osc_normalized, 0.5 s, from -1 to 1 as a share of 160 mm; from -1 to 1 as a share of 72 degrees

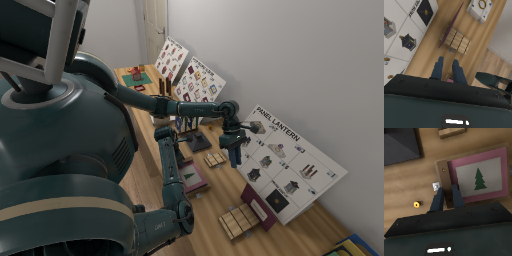R 338 157 49, 34 4 -94, 13 -99 1, 21. L 506 -10 177, 4 -54 -84, -91 -36 19, 22. Base. Camera 164 -336 714, 31 69 -66, 93 -35 7

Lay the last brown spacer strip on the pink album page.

[0.000, 0.000, -0.026, 0.000, 0.000, 0.000, 0.35, 0.000, 0.000, 0.000, 0.000, 0.000, 0.000, 0.59, 0.000, 0.000, 0.000]
